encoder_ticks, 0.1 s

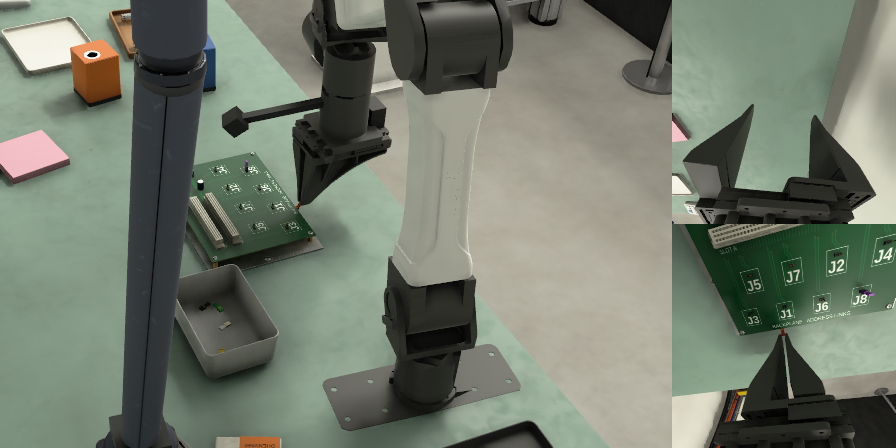R joints -3 11 114 56 90 80, 357 -270 881, -1 0 -100, 99 13 -1, 5. L joints 0 28 72 83 90 -1, 399 297 962, -6 -1 -100, 2 100 -1, 75. Camera -560 86 1640, 71 -31 -63, -34 -94 8
2018,2169,3345,2683,3070,2959,5,2054,2368,2867,2993,3068,2038,75

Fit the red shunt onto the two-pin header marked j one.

2025,2165,3345,2685,3070,2967,4,2054,2368,2867,2993,3068,2038,75
